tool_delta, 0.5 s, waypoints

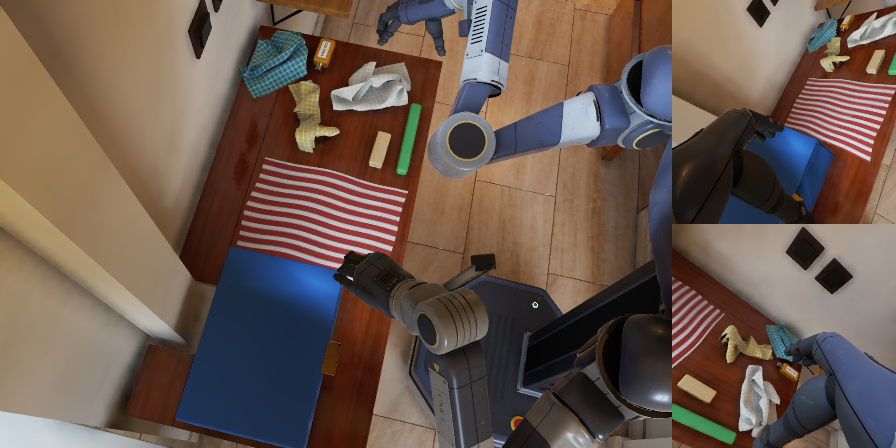R 165 931 750, 0 100 0, -97 0 25, 96, tips 15 -12 123, 21 106 124, 4 106 125, -13 107 122, -28 104 102. L 90 909 254, 0 100 0, 65 0 -76, 96, tips 15 12 123, 21 -106 124, 4 -106 125, -13 -107 122, -28 -104 102. Base. Camera 1233, 2 93 37, 100 -2 0

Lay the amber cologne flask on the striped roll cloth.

R499500500500500500500 L500500500500500500500 B542399510
